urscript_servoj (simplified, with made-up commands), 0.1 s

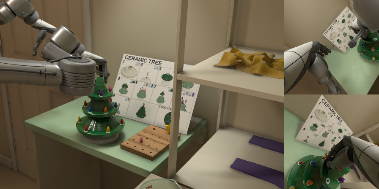R joints 74 43 -70 118 40 -102 81, 655 -110 215, 7 -25 -96, 100 -4 8, 5, tips 17 39 134, 26 60 135, 7 59 135, -11 46 61. L joints 81 55 -58 139 65 -101 95, 539 95 316, 0 -1 -100, -100 2 0, 104, tips 8 17 129, 25 -119 131, 7 -120 132, -12 -121 128. Torso joints 817. Base. Camera 86 -1229 655, 54 76 -36, 82 -57 2
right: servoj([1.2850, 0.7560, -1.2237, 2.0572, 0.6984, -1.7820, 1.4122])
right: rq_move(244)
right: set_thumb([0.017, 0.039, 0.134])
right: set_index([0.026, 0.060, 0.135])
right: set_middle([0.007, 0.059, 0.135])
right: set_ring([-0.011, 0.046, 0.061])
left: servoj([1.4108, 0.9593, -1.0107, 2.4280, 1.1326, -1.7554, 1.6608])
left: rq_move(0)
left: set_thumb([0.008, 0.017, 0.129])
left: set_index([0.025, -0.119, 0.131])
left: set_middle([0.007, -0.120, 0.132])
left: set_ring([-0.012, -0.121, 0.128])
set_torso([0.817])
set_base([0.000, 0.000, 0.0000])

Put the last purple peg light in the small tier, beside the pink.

right: rq_move(240)
right: set_thumb([0.017, 0.038, 0.134])
right: set_index([0.025, 0.060, 0.135])
right: set_middle([0.007, 0.060, 0.135])
left: set_ring([-0.011, -0.121, 0.127])
set_base([0.000, 0.000, 0.0001])
